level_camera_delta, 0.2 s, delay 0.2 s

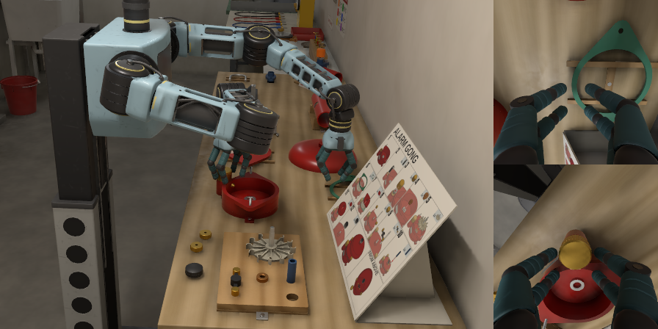R -23 667 1402, 0 100 0, 70 0 71, 49, tips 19 -32 131, 19 33 131, -19 31 131, -19 -32 131. L 270 671 1430, 0 100 0, 100 0 -1, 24, tips 19 20 131, 19 -20 131, -19 -20 131, -19 20 131. Base. Camera 733, 2 41 91, 100 -4 0

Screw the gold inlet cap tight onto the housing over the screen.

R505500519500376500499t500500500i500500500m500500500r500500500 L500500500500500500501t500500500i500500500m500500500r500499500 B500500500
